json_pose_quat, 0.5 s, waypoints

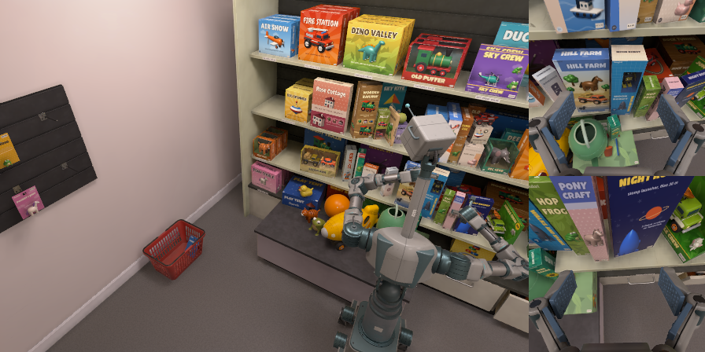R 599 -290 867, 75 -13 -65, -15 -99 2, 96. L 625 -38 1078, 88 -26 -40, -28 -96 1, 96. Base. Camera -1143 137 2153, 73 35 -59, 43 -90 0
{"right": {"position": [0.599, -0.290, 0.867], "rotation": [0.039, 0.905, -0.064, 0.418], "gripper": 0.096}, "left": {"position": [0.625, -0.038, 1.078], "rotation": [0.082, 0.830, -0.113, 0.540], "gripper": 0.096}, "base": [0.000, 0.000, 0.000]}

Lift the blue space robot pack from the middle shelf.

{"right": {"position": [0.599, -0.303, 0.862], "rotation": [0.032, 0.906, -0.067, 0.417]}, "left": {"position": [0.626, -0.055, 1.077], "rotation": [0.075, 0.831, -0.118, 0.539]}, "base": [0.020, -0.062, 0.043]}
